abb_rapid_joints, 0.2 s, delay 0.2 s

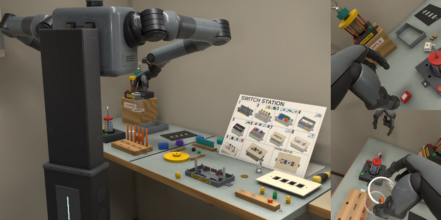R joints 71 56 -88 121 74 -34 31, 439 37 264, -29 12 -95, 52 85 -5, 35, tips 16 12 124, 27 81 125, 6 45 64, -13 42 57. L joints 27 95 -57 113 83 -21 1, 513 381 219, 0 -1 -100, -88 47 0, 40, tips 17 -7 123, 27 -85 125, 6 -43 74, -13 -40 67. Torso joints 893. Base. Camera -1152 -834 581, 89 41 -21, 42 -91 -1
T_ROB_R: MoveAbsJ [70.9,55.7,-88.1,121.4,73.8,-34.3,30.6], vmax, fine, tool0;
T_ROB_R: g_MoveTo 34.8;
T_ROB_R: Set_thumb [16.2,11.7,123.5];
T_ROB_R: Set_index [26.7,81.0,125.1];
T_ROB_R: Set_middle [5.6,45.1,63.9];
T_ROB_R: Set_ring [-13.5,42.3,57.0];
T_ROB_L: MoveAbsJ [26.7,95.0,-57.2,113.3,83.0,-21.4,1.0], vmax, fine, tool0;
T_ROB_L: g_MoveTo 40.2;
T_ROB_L: Set_thumb [16.9,-7.3,123.2];
T_ROB_L: Set_index [27.0,-84.6,125.1];
T_ROB_L: Set_middle [5.6,-43.3,74.4];
T_ROB_L: Set_ring [-13.1,-40.3,66.7];
Set_torso [893.0];
Set_base [0.0,0.0,0.0];

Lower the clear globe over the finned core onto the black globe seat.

T_ROB_R: MoveAbsJ [72.5,37.6,-86.3,108.7,62.5,-38.8,48.7], vmax, fine, tool0;
T_ROB_R: g_MoveTo 19.6;
T_ROB_R: Set_thumb [19.2,22.7,122.5];
T_ROB_R: Set_index [25.7,70.0,124.1];
T_ROB_R: Set_middle [5.6,45.1,63.8];
T_ROB_R: Set_ring [-13.5,43.3,56.0];
T_ROB_L: MoveAbsJ [26.7,95.0,-57.2,113.3,82.9,-21.3,1.0], vmax, fine, tool0;
T_ROB_L: g_MoveTo 39.8;
T_ROB_L: Set_thumb [17.0,-7.4,123.2];
T_ROB_L: Set_index [26.9,-84.0,125.1];
T_ROB_L: Set_middle [5.6,-43.3,74.5];
T_ROB_L: Set_ring [-13.2,-40.2,66.0];
Set_torso [893.8];
